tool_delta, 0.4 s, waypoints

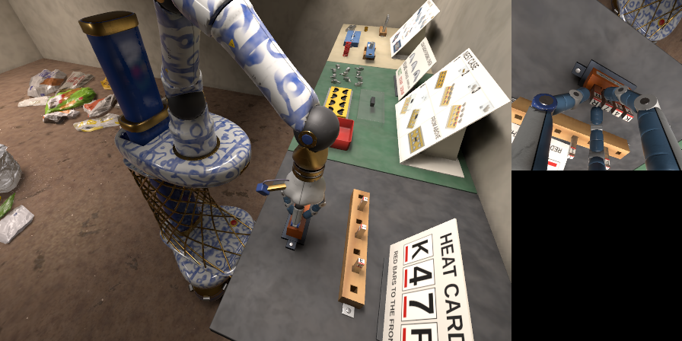R 100 477 323, 1 100 0, 35 0 94, 23, tips 0 -19 146, 17 10 147, -17 10 147. Base. Camera 558, -1 71 71, 100 1 0

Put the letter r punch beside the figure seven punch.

R505501450505486500535t500481500i516509500m483509500
